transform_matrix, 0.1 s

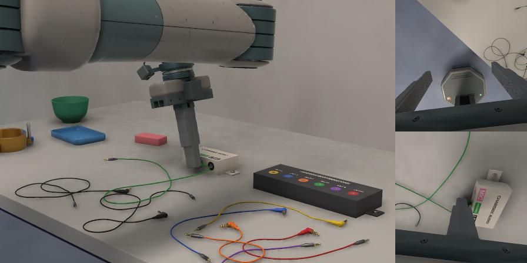R 632 -504 24, -20 -15 -97, 66 -75 -2, 0. L 593 -55 321, 0 0 -100, 0 -100 0, 128. Camera -625 -416 393, 97 -7 -24, -8 -100 -1
right matrix: 0.724 0.660 -0.200 0.632 0.643 -0.751 -0.150 -0.504 -0.249 -0.020 -0.968 0.024; gripper: 0.000
left matrix: 1.000 0.000 0.000 0.593 0.000 -1.000 0.002 -0.055 0.000 -0.002 -1.000 0.321; gripper: 0.128

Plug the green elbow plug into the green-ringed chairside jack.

right matrix: 0.729 0.660 -0.182 0.634 0.640 -0.751 -0.165 -0.506 -0.245 0.004 -0.969 0.025
left matrix: 1.000 0.001 -0.001 0.593 0.001 -1.000 0.002 -0.056 -0.001 -0.002 -1.000 0.320
